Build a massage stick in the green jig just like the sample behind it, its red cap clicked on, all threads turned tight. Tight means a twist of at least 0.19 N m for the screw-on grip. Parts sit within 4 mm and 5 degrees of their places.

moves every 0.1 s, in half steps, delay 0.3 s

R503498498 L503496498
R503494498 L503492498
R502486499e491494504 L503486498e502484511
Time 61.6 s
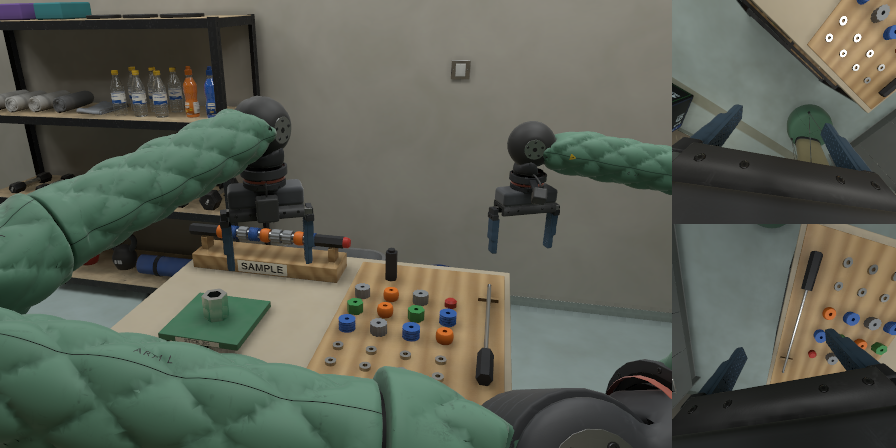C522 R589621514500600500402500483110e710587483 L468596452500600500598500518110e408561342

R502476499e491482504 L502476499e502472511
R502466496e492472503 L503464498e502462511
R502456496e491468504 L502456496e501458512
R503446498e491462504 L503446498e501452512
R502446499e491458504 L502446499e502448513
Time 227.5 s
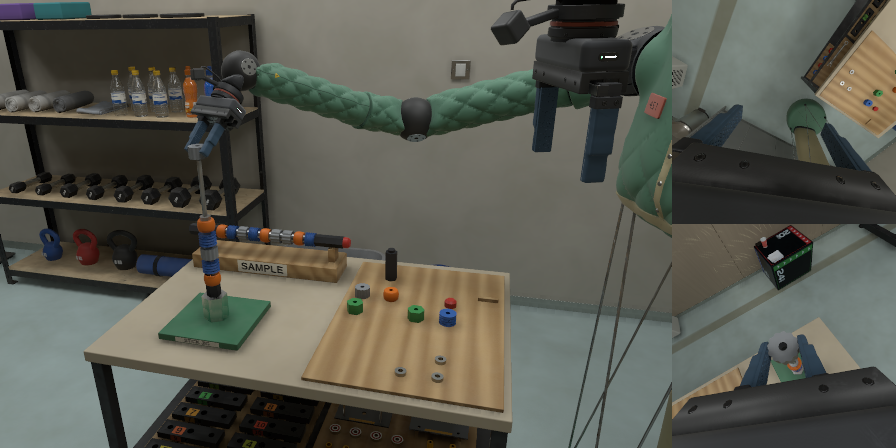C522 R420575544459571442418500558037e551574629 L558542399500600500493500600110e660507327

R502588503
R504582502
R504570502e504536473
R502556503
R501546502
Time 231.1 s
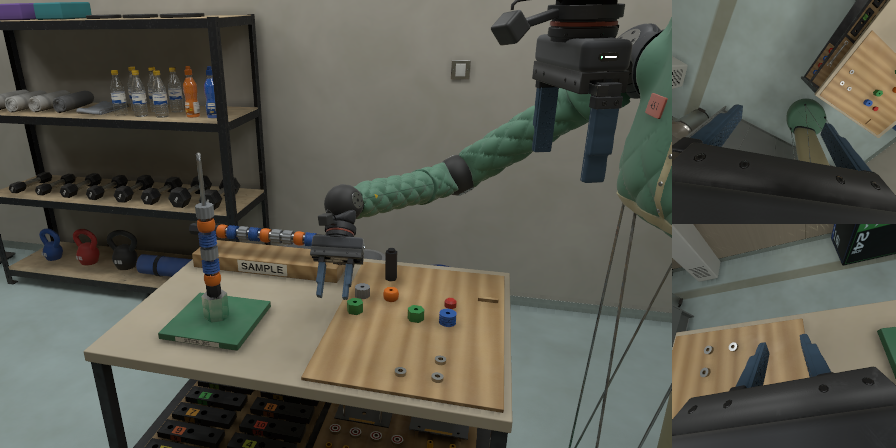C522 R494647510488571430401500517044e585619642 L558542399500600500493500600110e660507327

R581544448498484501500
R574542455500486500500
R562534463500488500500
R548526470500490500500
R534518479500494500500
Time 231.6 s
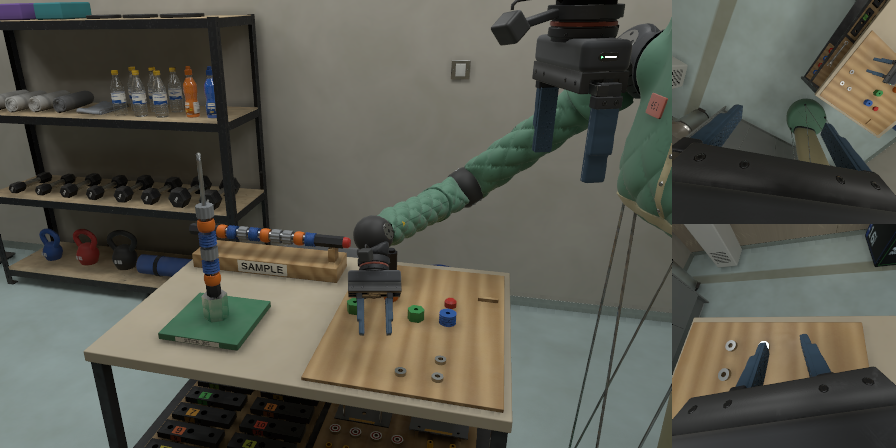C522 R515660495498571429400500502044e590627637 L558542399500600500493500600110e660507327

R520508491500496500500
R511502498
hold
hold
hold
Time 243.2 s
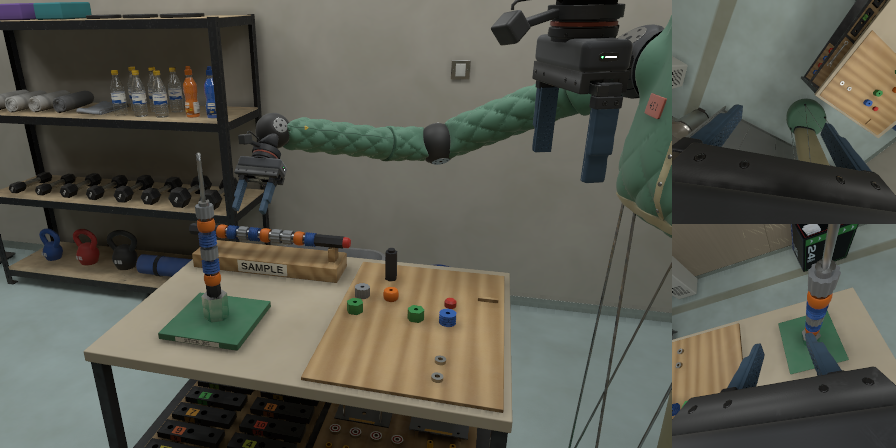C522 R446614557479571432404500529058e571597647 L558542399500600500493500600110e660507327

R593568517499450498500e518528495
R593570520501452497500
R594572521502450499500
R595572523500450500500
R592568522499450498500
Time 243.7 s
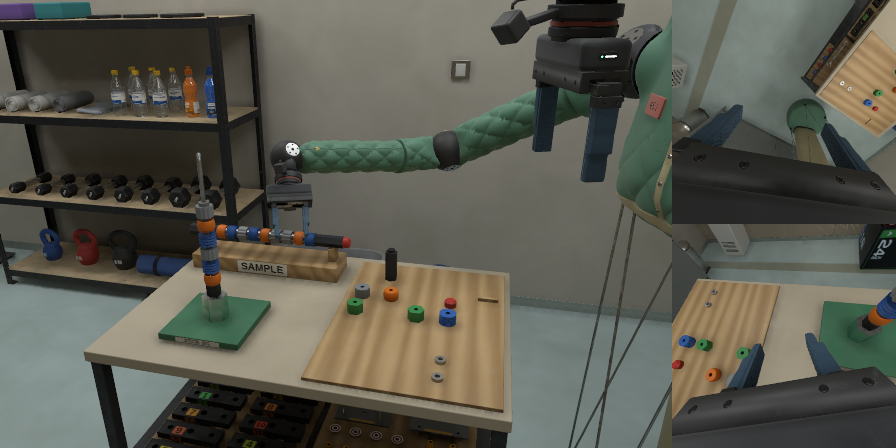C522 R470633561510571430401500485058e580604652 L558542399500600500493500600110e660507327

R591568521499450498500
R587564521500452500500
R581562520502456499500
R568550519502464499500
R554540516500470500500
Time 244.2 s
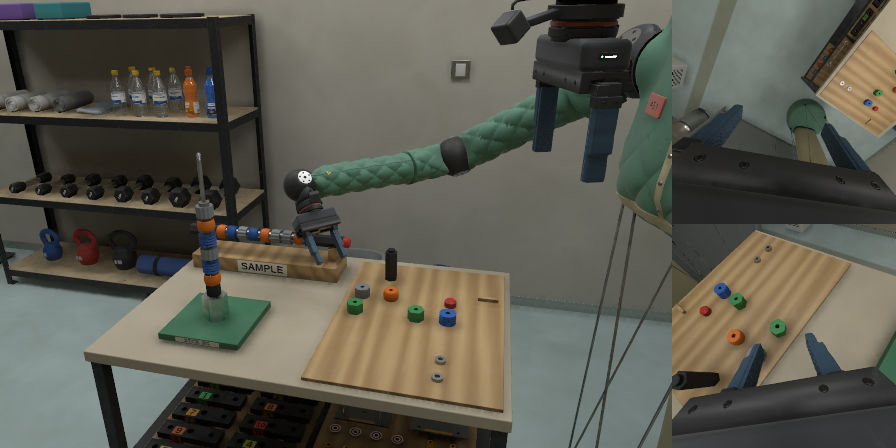C522 R494651567539570441417500444058e586608655 L558542399500600500493500600110e660507327

R543532514500476500500
R527520508500484500500
R519512507500490500500
R509504503
hold
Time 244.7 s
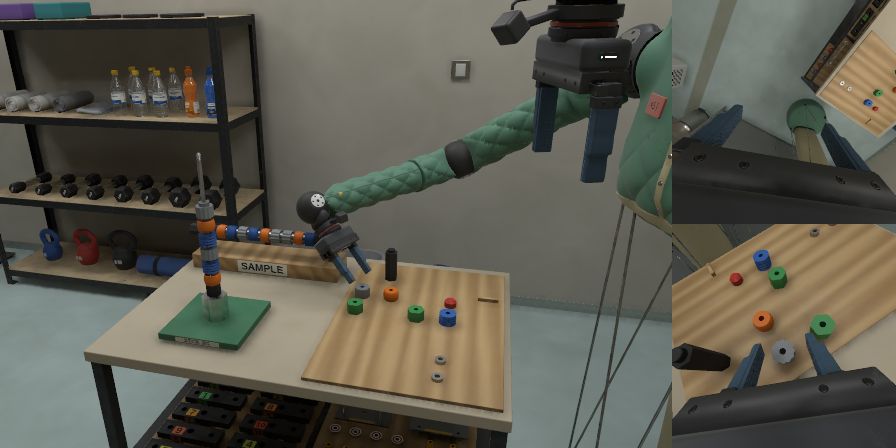C522 R510664571556571456438500421058e589611657 L558542399500600500493500600110e660507327

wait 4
R501498502
hold
hold
R501508502
R501520502
R501532502
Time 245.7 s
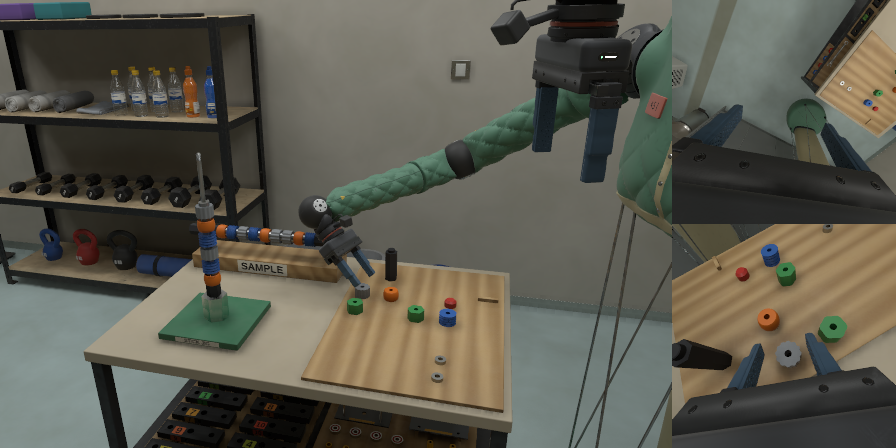C522 R512666571558571459442500419058e590611657 L557542399500600500493500600110e660507327

R501536502
R501530502
R501520502500500500468
hold
hold
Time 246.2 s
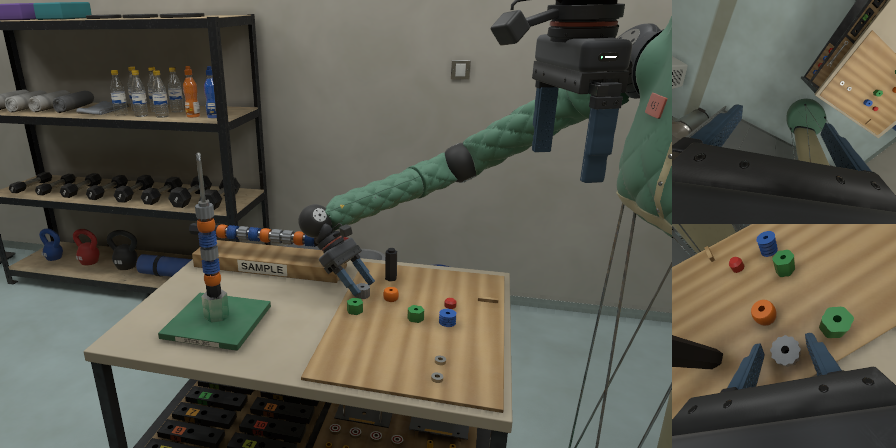C522 R512674571558570459442500419058e590613655 L557542399500600500493500600110e660507327

hold
R501496502
R501484502
R501468502
R496442501500504500500
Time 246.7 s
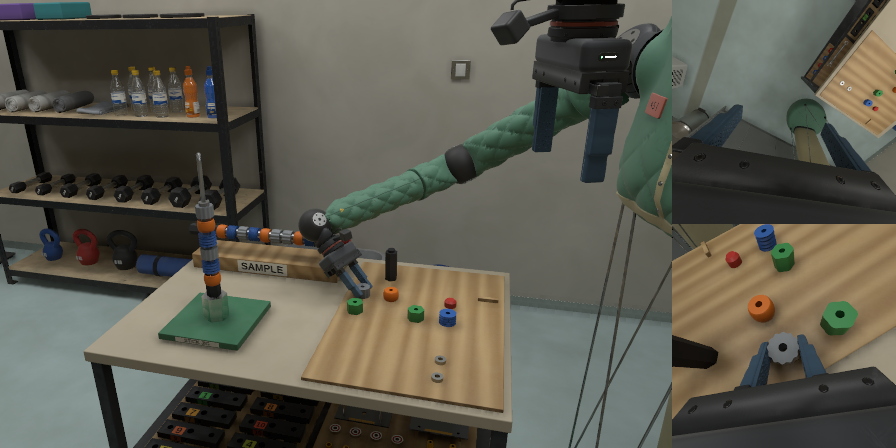C522 R512676571558570459442500419037e590614654 L558542399500600500493500600110e660507327

R487420499500510500500
R466408496500522500500
R447410492500532500500
R432410488497538499500
R426412487497542499500e477488484
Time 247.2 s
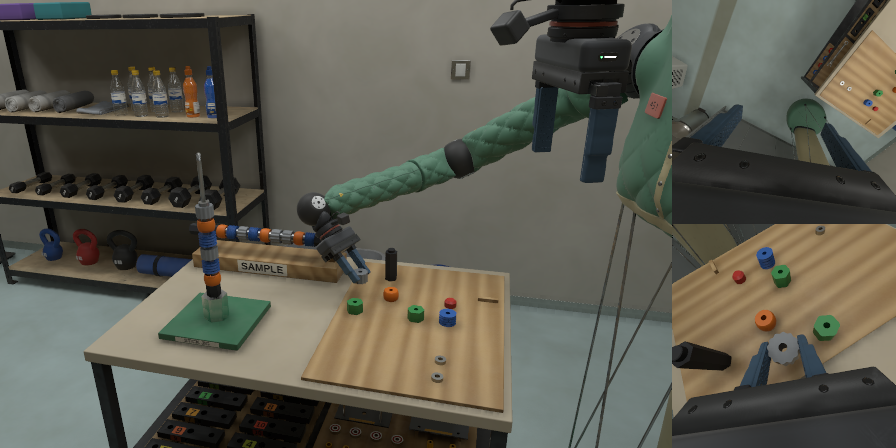C522 R510662571555571456438500422037e589610657 L557542399500600500493500600110e660507327

R426412487500544500500
R426410487500546500500
R426410490498544501500
R424410491498544501500
R424410491499544503500
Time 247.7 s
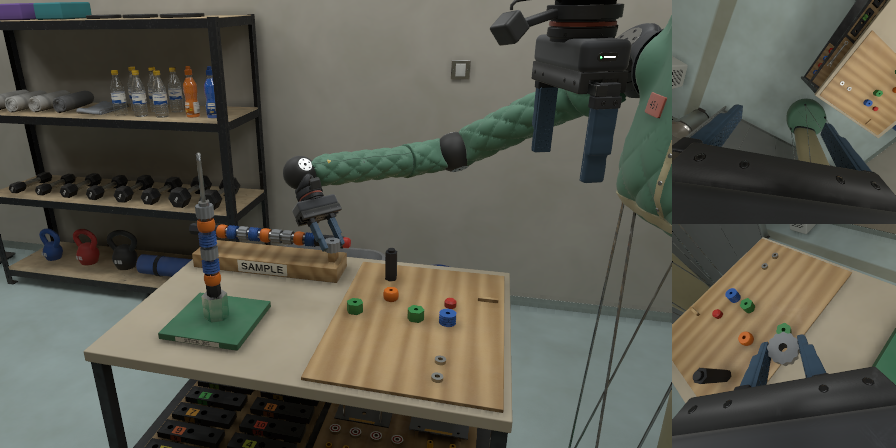C522 R491639567536571439414501449037e585605657 L557542399500600500493500600110e660507327

R424410491501544502500
R424410491500544500500
R422410492498546501500
R423410494498546501500
R425410495499544503500
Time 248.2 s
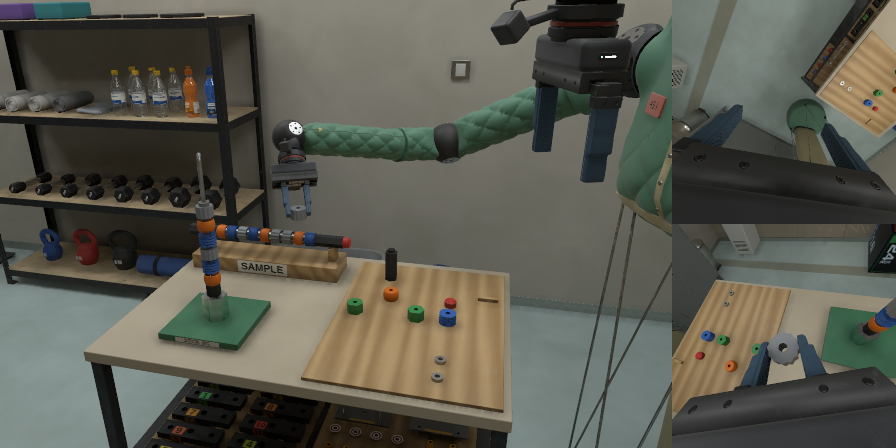C522 R470616564510571430401501487037e579598656 L557542399500600500493500600110e660507327

R425410495501544502500
R426412494500544500500
R425412495498544501500
R427416496499542503500e455464458
R430420489501538502500
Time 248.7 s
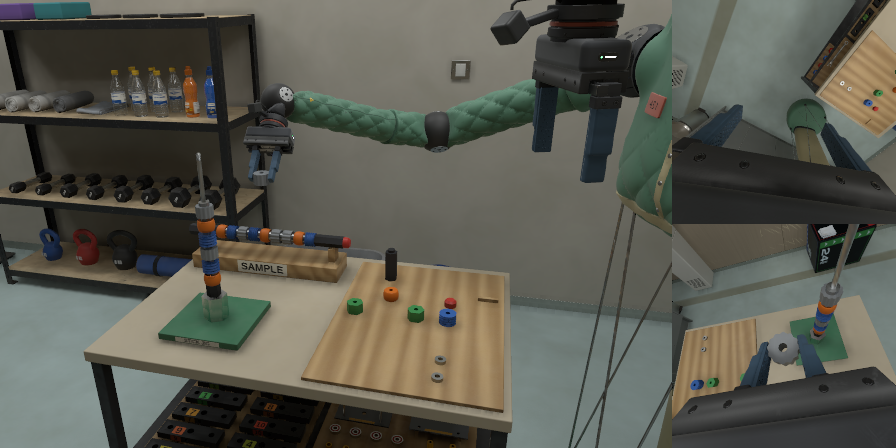C522 R449593562481571432404501528037e571589653 L557542399500600500493500600110e660507327

R442432479501528502500
R455450472501516502500
R466466467500508500500
R479478476
R489484483
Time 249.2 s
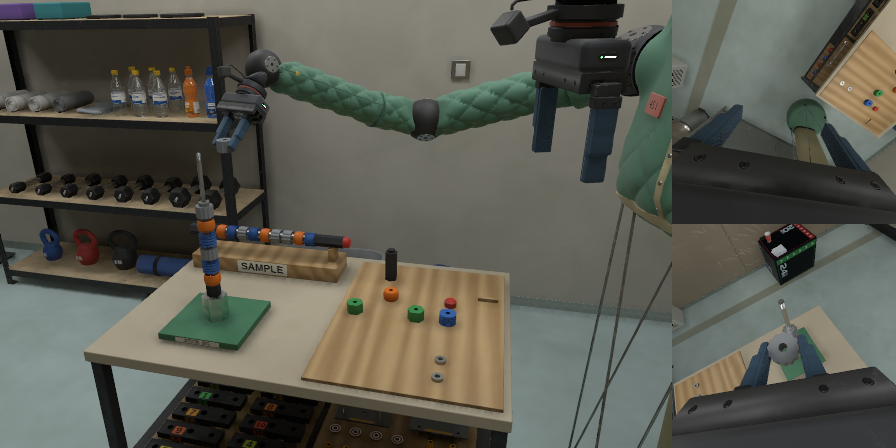C522 R431574558460571441417500556037e561578645 L557542399500600500493500600110e660507327

R497492495
hold
hold
hold
R498498494
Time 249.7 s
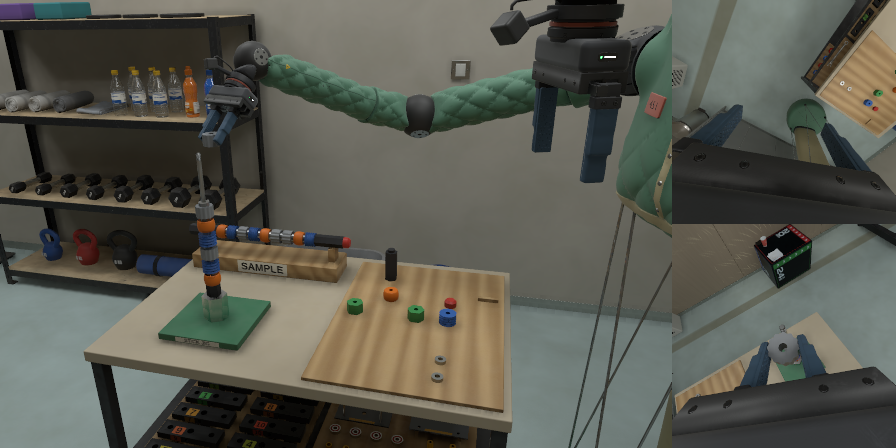C522 R426570553459571442419500558037e555574638 L557542399500600500493500600110e660507327

R490498485
R483498475
R480498470
R480500470
R486500476
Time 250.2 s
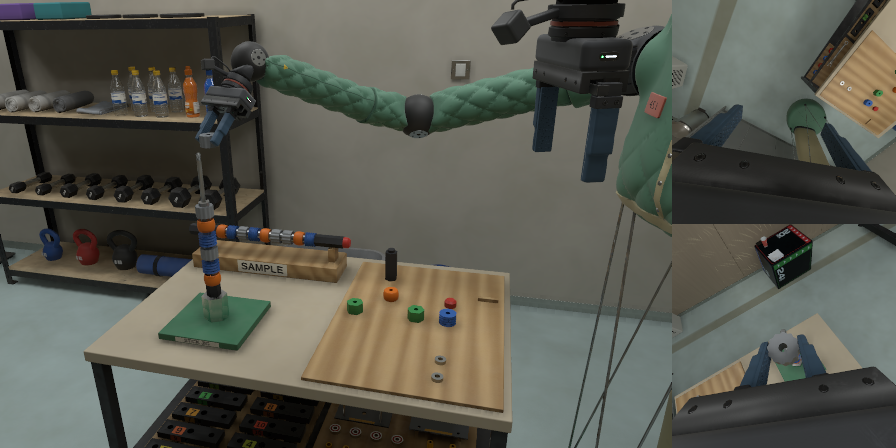C522 R424570550459571442418501558037e554573636 L558542399500600500493500600110e661507327

R493504490
R499508498
R501512502
R502510503
hold
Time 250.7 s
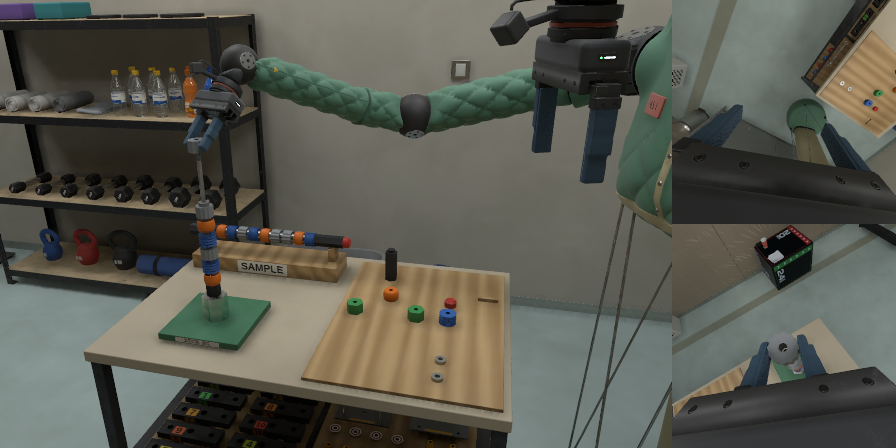C522 R420571544459571442419500558037e551572629 L557542399500600500493500600110e660507327

hold
hold
hold
hold
hold
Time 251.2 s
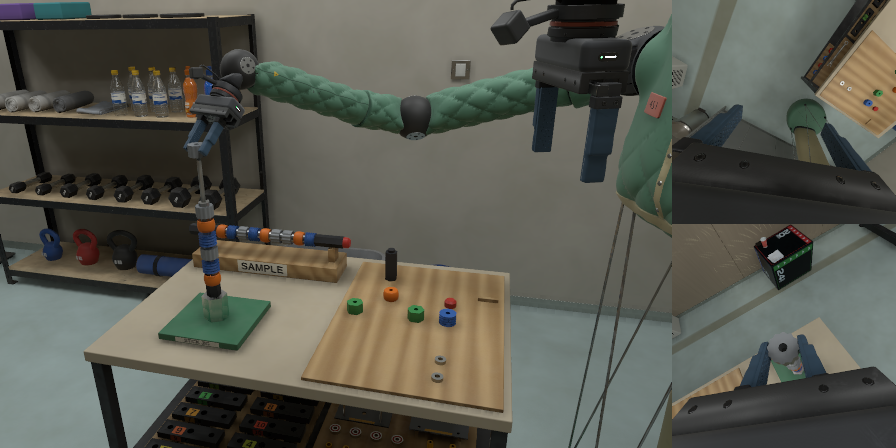C522 R420574544459571442419500558037e551573629 L557542399500600500493500600110e660507327

hold
R505496504
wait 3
R504508502
R502522503
R502544503
R501562502
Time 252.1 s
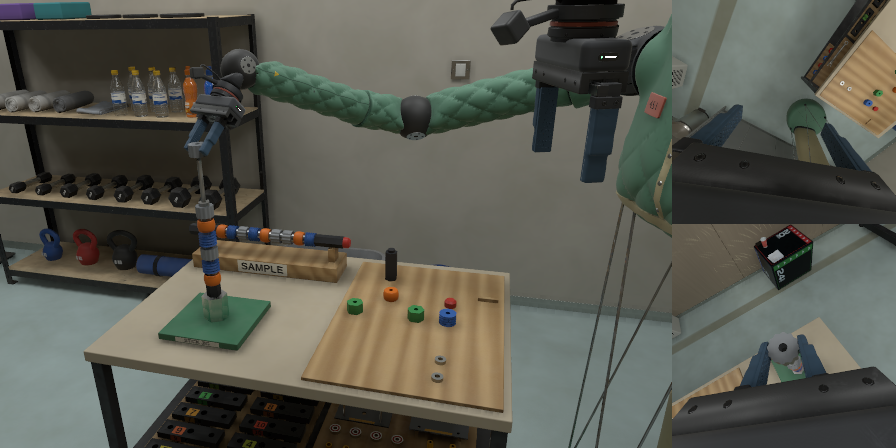C522 R420574544459571442419500558037e551573630 L557542399500600500493500600110e660507327

R502594503
R500578500
R502562503
R504546502
R507528503
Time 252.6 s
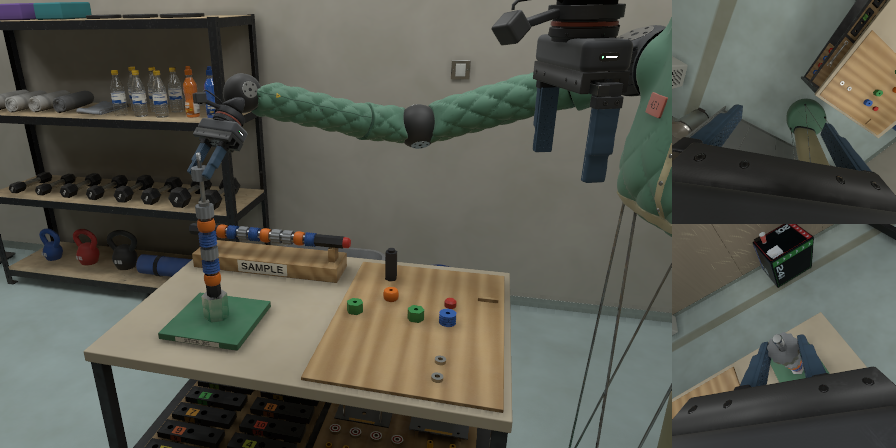C522 R420589544459571442419501558037e553579629 L557542399500600500493500600110e660507327

R506516501501500502517
hold
hold
R501498504
Re492506477
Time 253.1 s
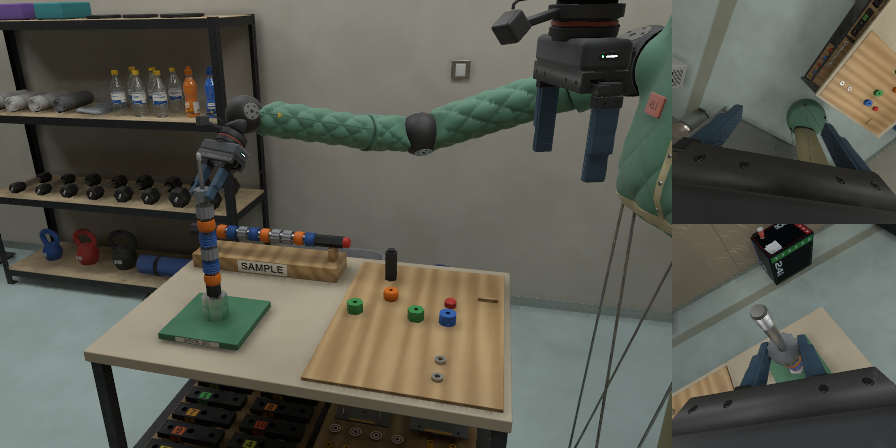C522 R420599544459571443419500558039e555584630 L558542399500600500493500600110e661507327

hold
hold
hold
hold
R511496512
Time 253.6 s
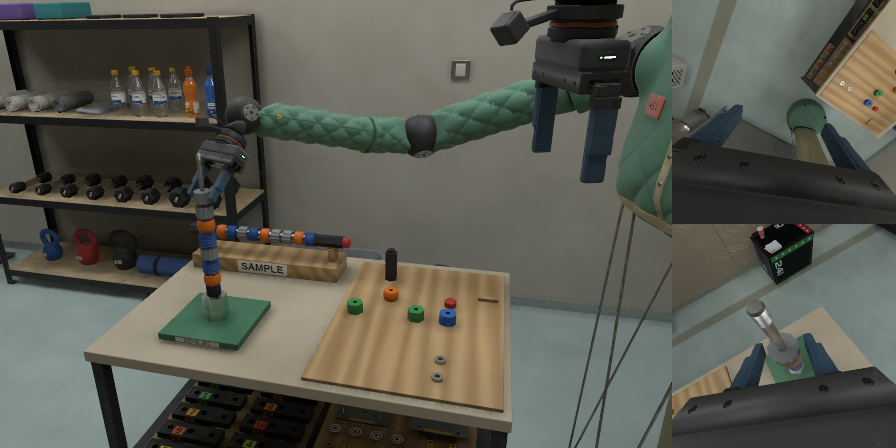C522 R420599544459571443419500558054e555586629 L557542399500600500493500600110e660507327

R518494524
R532494541
R544494548498498501490
R555504538499496498500
R564516513499494498500
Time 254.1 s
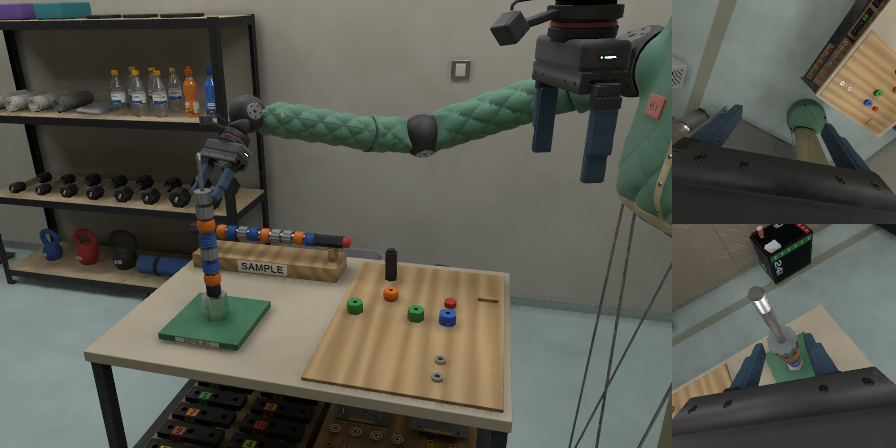C522 R422599547459571443419500558054e557586631 L557542399500600500493500600110e660507327

R572530485500490500500
R583542469500486500500
R587546461500486500500
R589548460500486500500
R590548459499484498500
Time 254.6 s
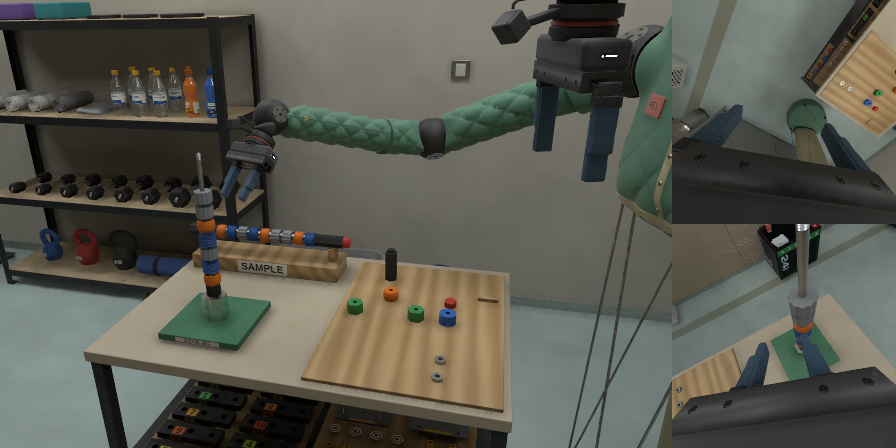C522 R438603550462571440416500554044e566591644 L558542399500600500493500600110e661507327

R591550460499484498500
R591550460499486498500
R591548460498486501500
R589546460498484501500
R589548460500484500500
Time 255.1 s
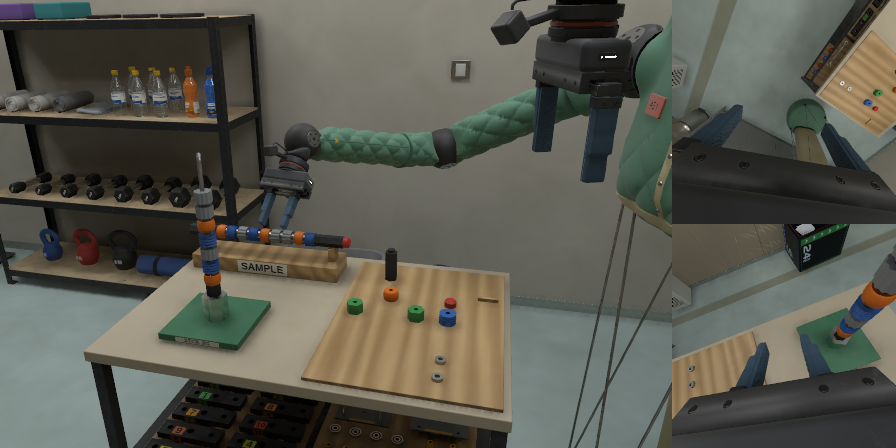C522 R461617539470571436409500542044e575600650 L558542399500600500493500600110e660507327

R591550460499484498500
R588548462499486498500
R588548462500486500500e526536492
R590548459500486500500
R589546460500486500500
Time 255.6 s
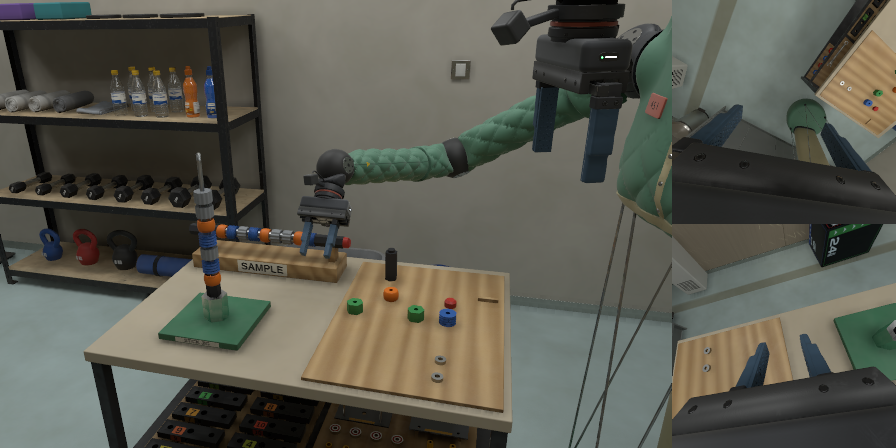C522 R484630528479571432405500530044e584609653 L558542399500600500493500600110e660507327

R591548460500484500500
R591548460499484498500
R587546461499486498500
R591548460500486500500
R588548462500486500500
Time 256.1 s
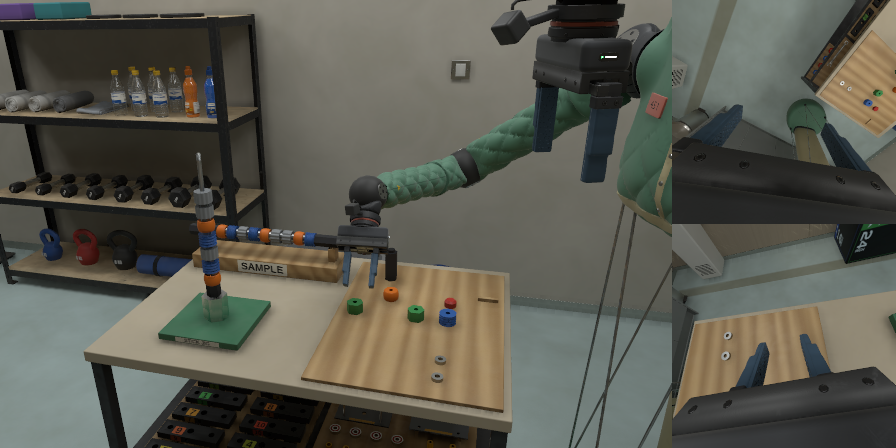C522 R508644517488571430401500517044e592617653 L558542399500600500493500600110e660507327

R591550460500486500500
R588546462500486500500
R585544465500486500500
R573538468500488500500
R561532473499490498500
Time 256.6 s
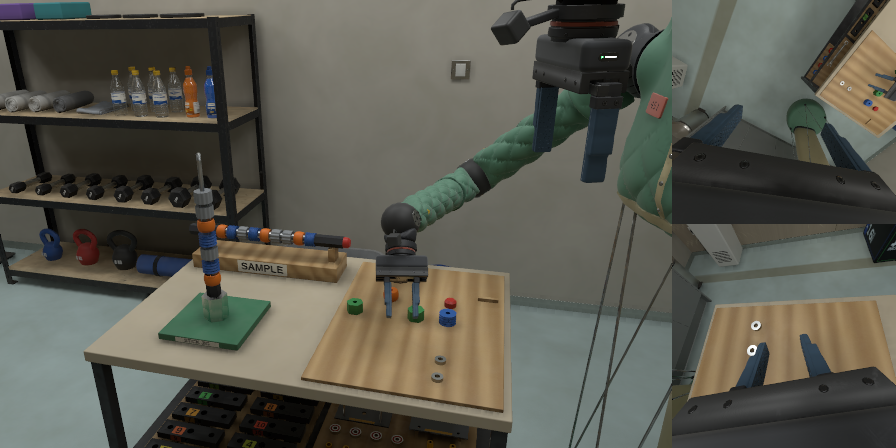C522 R531657506497571429400500504044e599624652 L558542399500600500493500600110e660507327

R549524479499492498500
R534516489500494500500
R520510494
R511502498
hold
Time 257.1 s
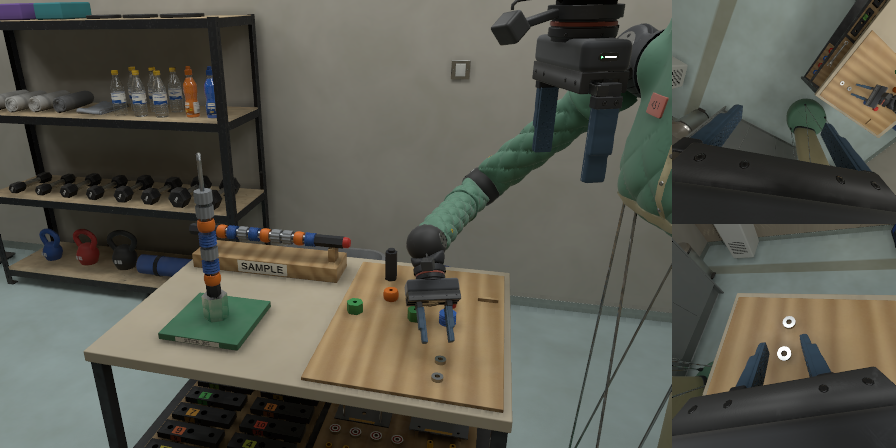C522 R547666498504571429400501495044e604630649 L558542399500600500493500600110e660507327

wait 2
R501498502
hold
R500498500
hold
R501498502
hold
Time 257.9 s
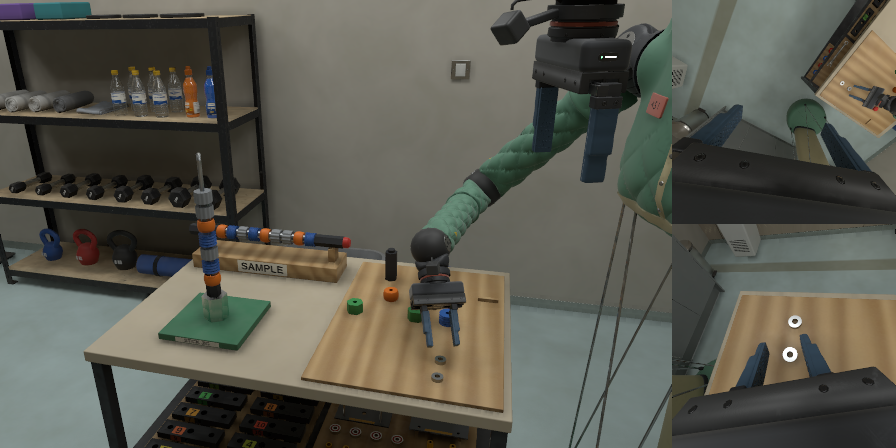C522 R549667497504571429400500494044e605631648 L557542399500600500493500600110e660507327

hold
R501508502
R501520502
R501532502
R503534501
R503528501
R503520501
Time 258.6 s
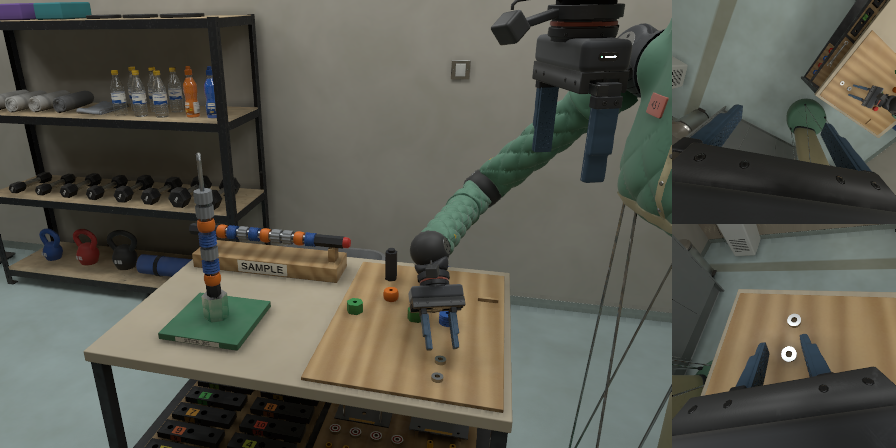C522 R549670497504571429400500494044e605632648 L558542399500600500493500600110e660507327

hold
hold
R501498502500500500468
hold
hold
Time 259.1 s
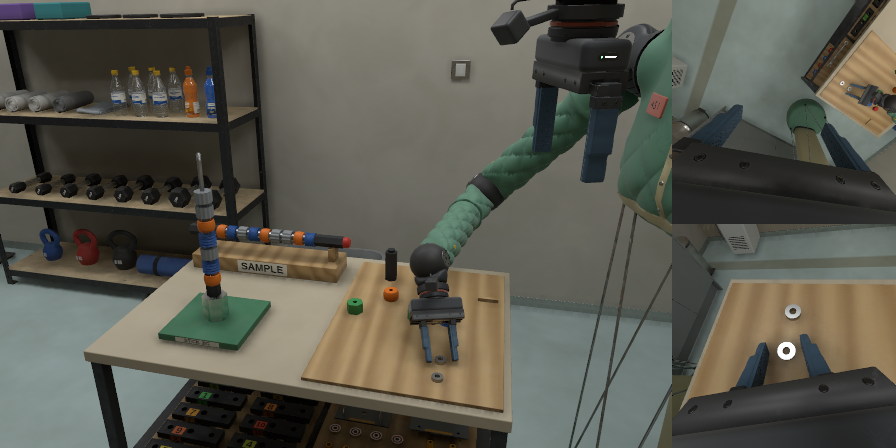C522 R549676497504571429400500494044e607633647 L558542399500600500493500600110e660507327

hold
R502498503
hold
R501496502
R501486502
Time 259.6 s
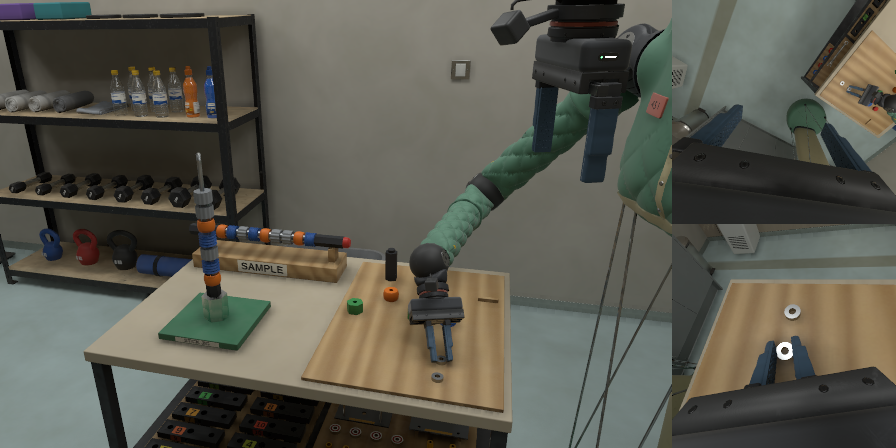C522 R549676497504571429400500494021e607633647 L557542399500600500493500600110e660507327

R501470502
R496444505
R485426510500502500500
R463422520500506500500
R444426531498510501500
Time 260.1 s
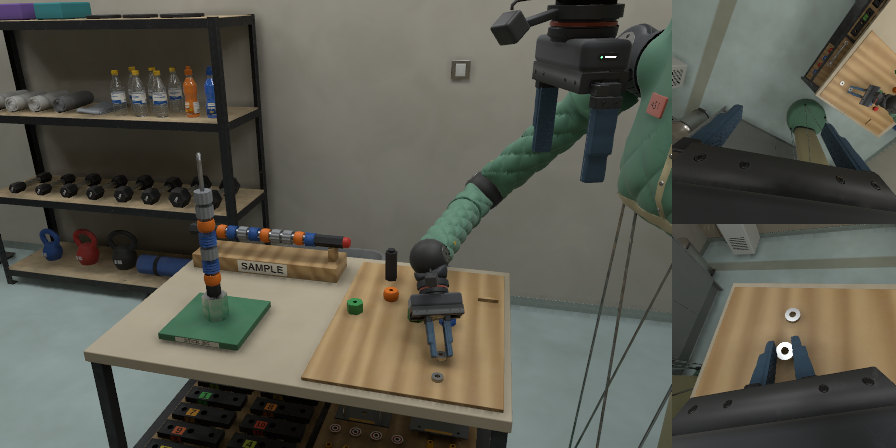C522 R548673497504571429400500494021e606633647 L557542399500600500493500600110e660507327

R430432540498512501500
R421432544500512500500
R418436543500514500500
R420436542500514500500
R421436544500514500500
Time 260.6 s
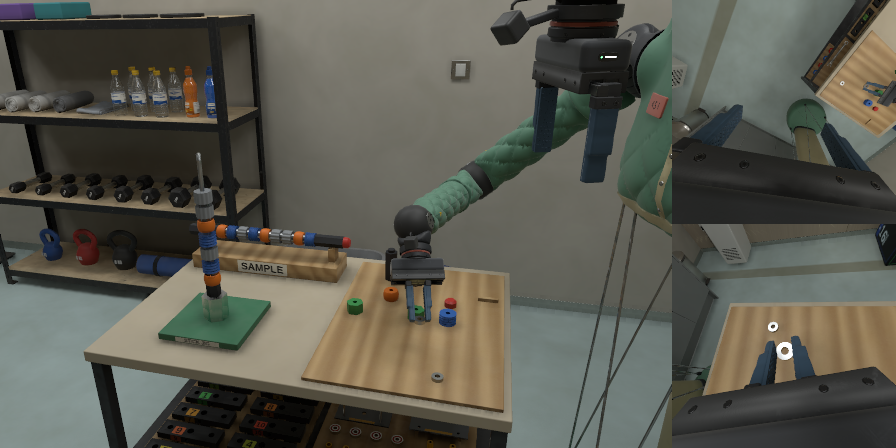C522 R535654504499571429400500502021e601626651 L557542399500600500493500600110e660507327

R421436544500514500500
R421436544499514503500
R421436544499514503500
R421436541500514500500
R421436544500514500500
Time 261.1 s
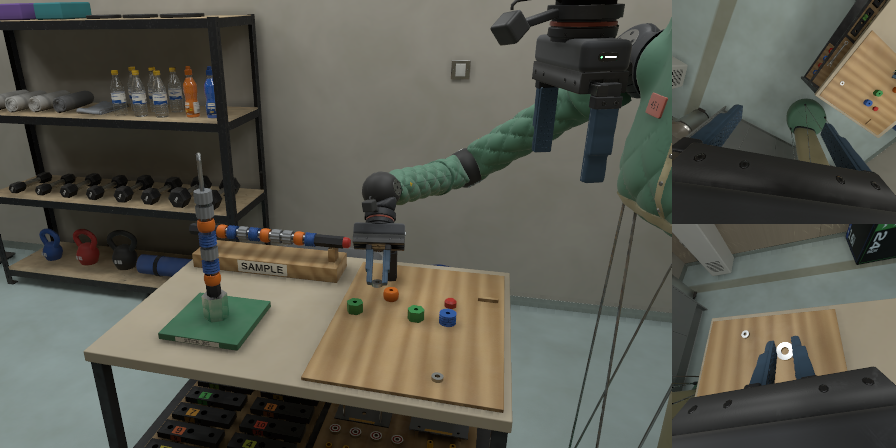C522 R513638515490571430401501515021e594617654 L557542399500600500493500600110e660507327

R419434545500514500500
R421436544500512500500
R421436544500512500500
R421436544501514502500
R421436544499514503500
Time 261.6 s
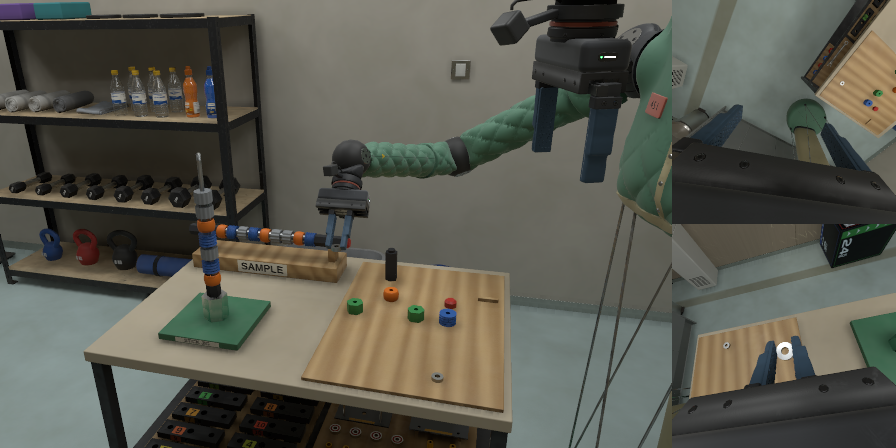C522 R492621526482571432404500527021e586608656 L557542399500600500493500600110e660507327

R423438542498514501500
R420436546500514500500
R422434545500514500500
R423436542500514500500
R421436544501514502500
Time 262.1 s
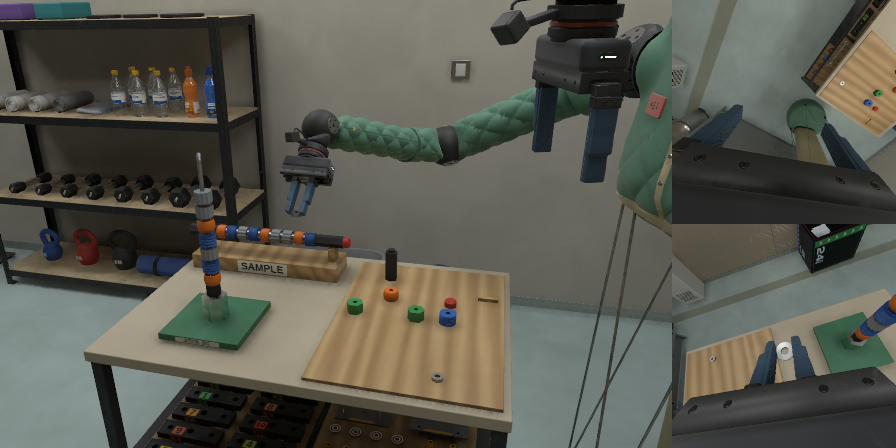C522 R470605537473570434407500538021e578599654 L557542399500600500493500600110e660507327

R419434545501514502500
R420434546501514502500
R422434545500514500500
R423436542498514501500
R427440527498512501500
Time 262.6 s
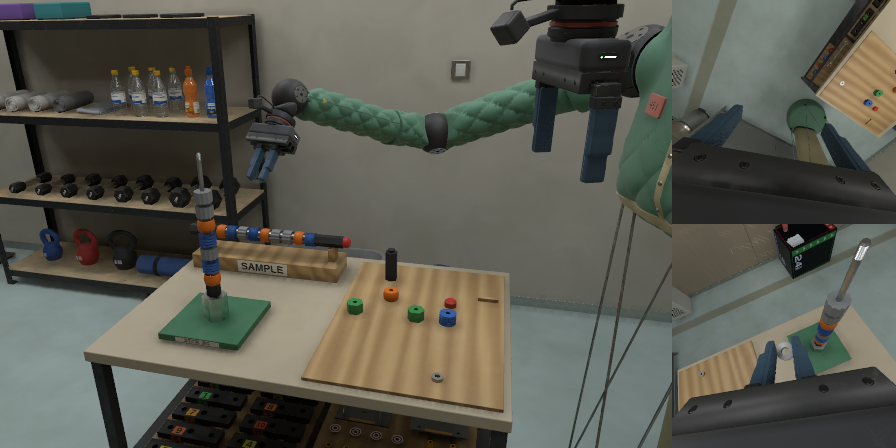C522 R448589548466571438413500549021e569589650 L557542399500600500493500600110e660507327

R438448508501510502500
R452456486
R464466476501504502500
R477478477
R489486488
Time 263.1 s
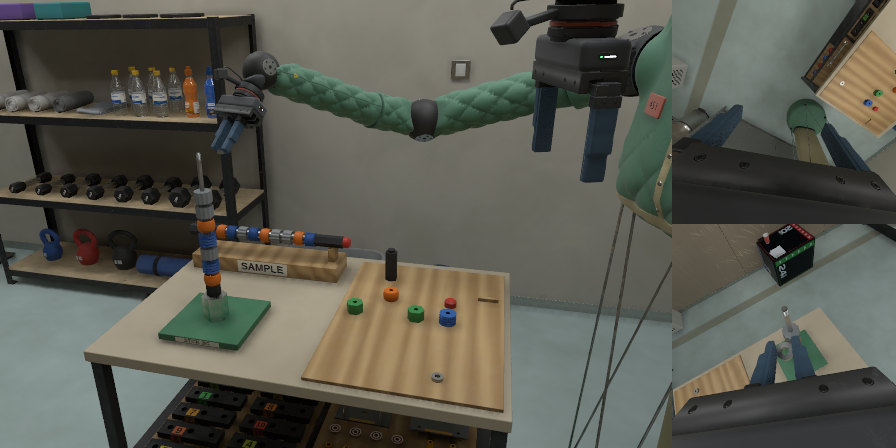C522 R429574555460571442418500557021e559578643 L557542399500600500493500600110e660507327

R498492497
R503494501
hold
hold
hold
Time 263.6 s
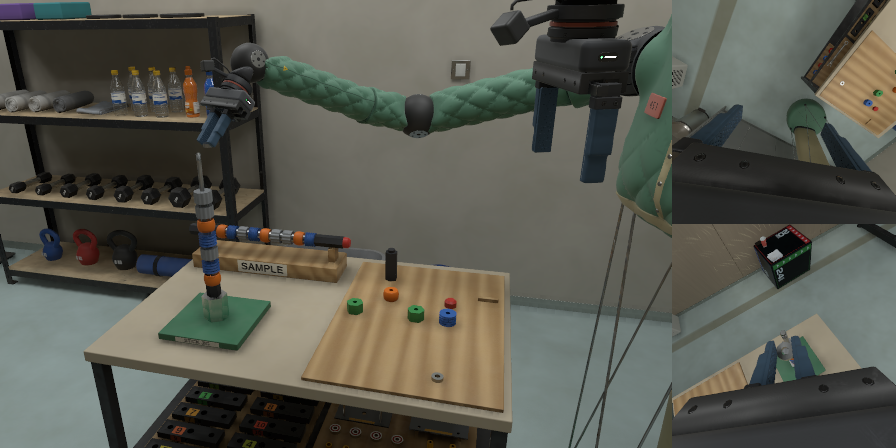C522 R424571550459571443419500558021e554573636 L557542399500600500493500600110e660507327

hold
hold
hold
hold
R496496493
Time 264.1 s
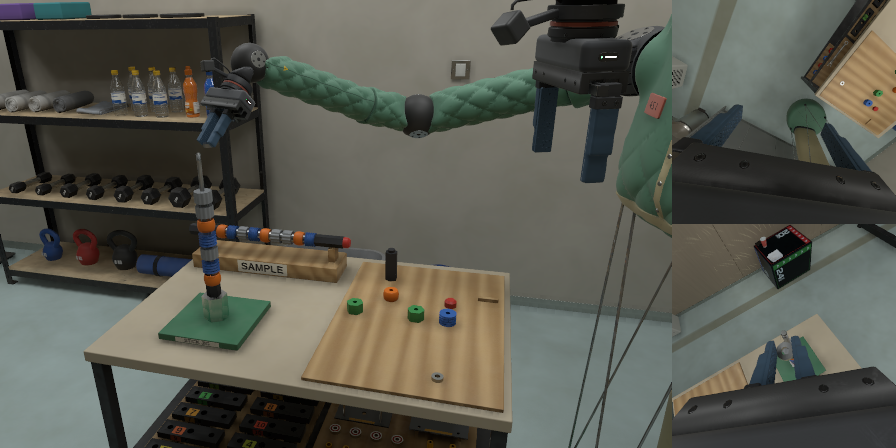C522 R424571550459571443419500558021e554573636 L557542399500600500493500600110e660507327

R489496483
R482498473
R481502472
R487506477
R494510492
R501510502
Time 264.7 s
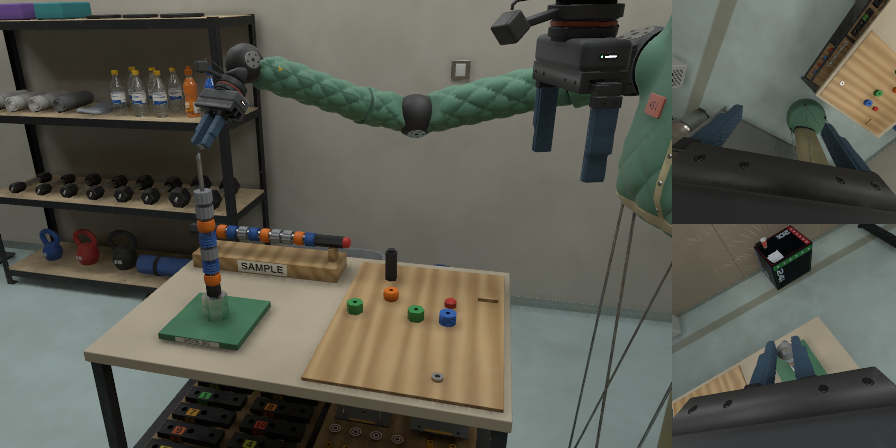C522 R421571546459571442418500558021e552572633 L557542399500600500493500600110e660507327

R503510505
hold
hold
hold
R503510501
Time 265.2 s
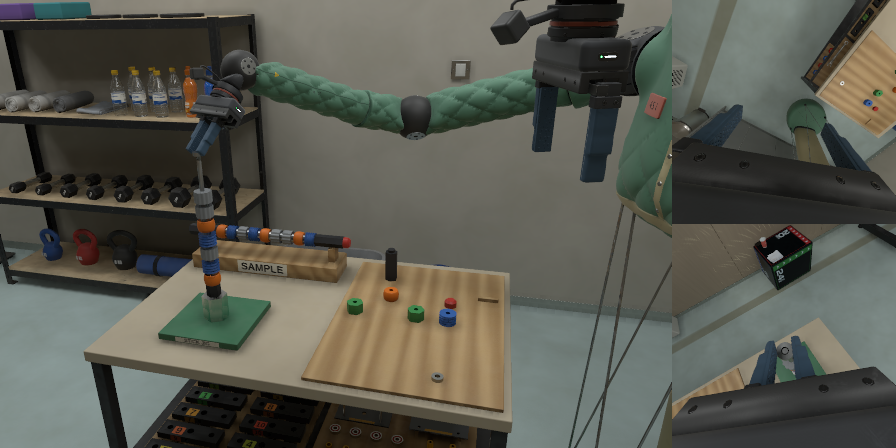C522 R420574544459571442419500558021e551573630 L558542399500600500493500600110e660507327

R501526502e496518476
R502550503
R502566503
R502570503
R502554503
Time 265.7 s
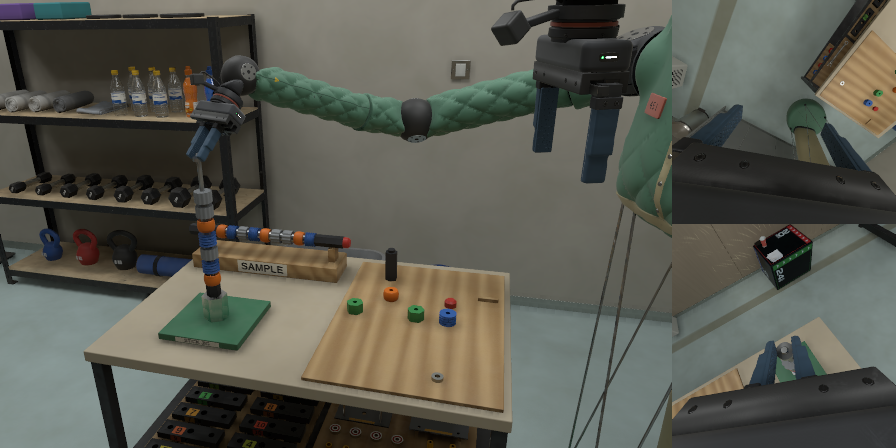C522 R420577543459570442419500558021e551575629 L558542399500600500493500600110e660507327

R504536502
R504520502500500500518
R504506502
hold
hold
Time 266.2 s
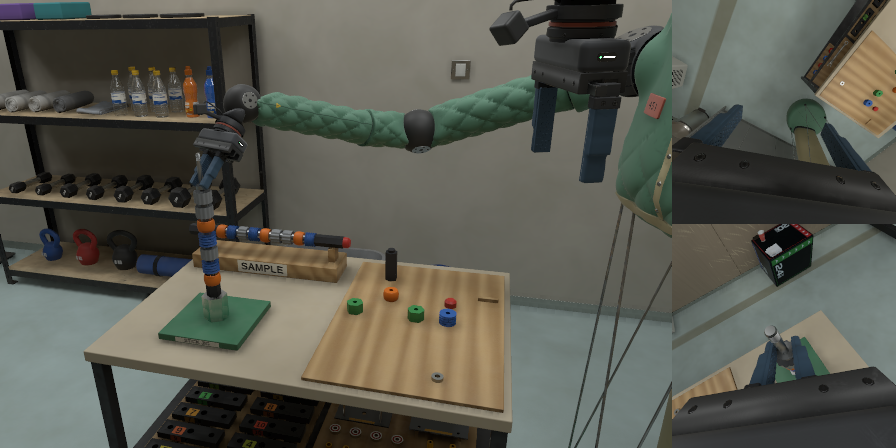C522 R420593543459571442419500558021e554582629 L557542399500600500493500600110e660507327

hold
hold
R509496513
R521494527
R537494548500498500500
R552496556500496500519
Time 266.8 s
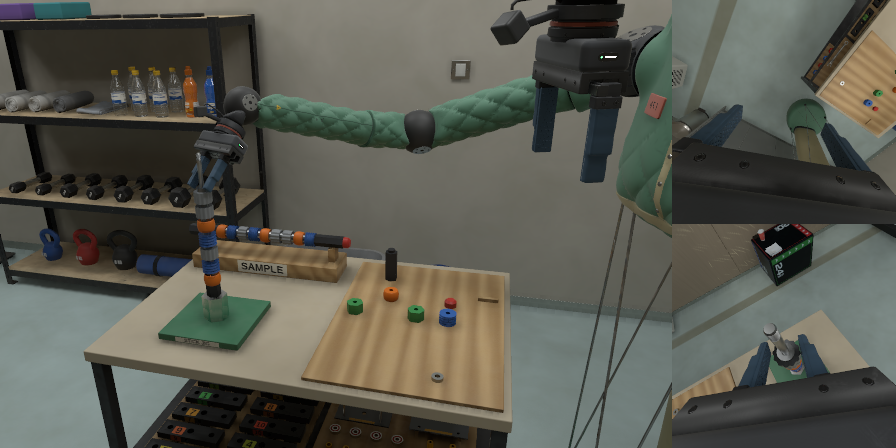C522 R420594543459571443419500558039e554583629 L557542399500600500493500600110e660507327

R564514549498488501500
R572532531497478499500
R582552517499470498500
R592562511500466500500
R595566508500462500500e539546519
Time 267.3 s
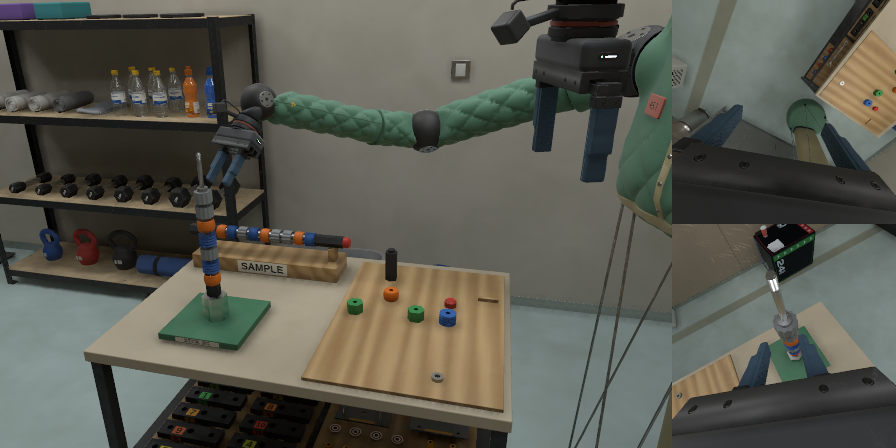C522 R430594554461571441416499555049e562586642 L558542399500600500493500600110e660507327

R598566509499462498500
R599568508499462498500
R597568512500462500500
R597568512500460500500
R600570512499460498500
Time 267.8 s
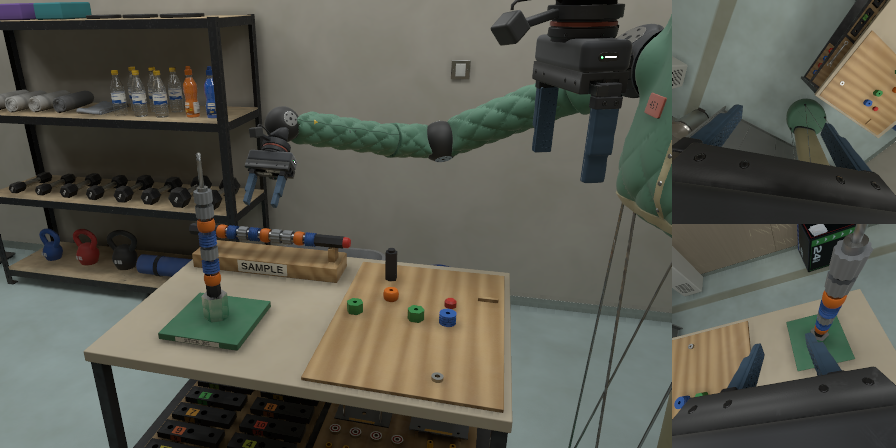C522 R453610556480571432404500527058e574596652 L557542399500600500493500600110e660507327

R602570511501460497500
R602570511502460499500
R597568512500462500500
R598568513499462498500
R599570515499460498500
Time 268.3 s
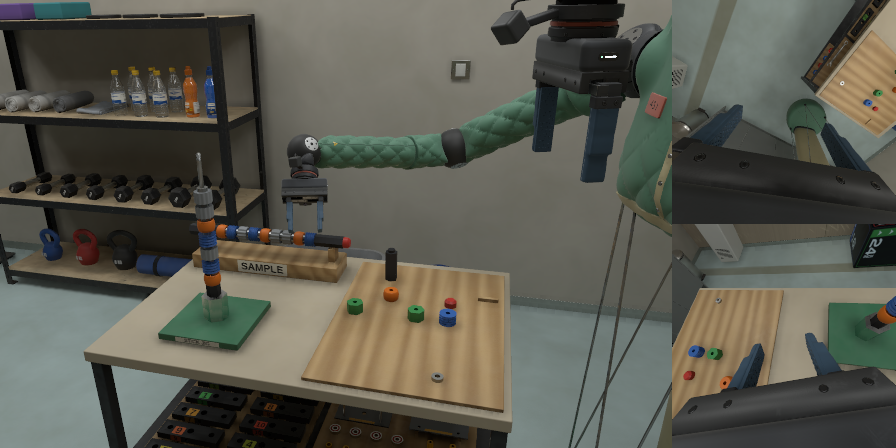C522 R479629559505571429400500493058e586604660 L558542399500600500493500600110e660507327

R597568515500462500500
R597568515500462500500
R592564515499464498500
R587558514499466498500
R579554514502468499500
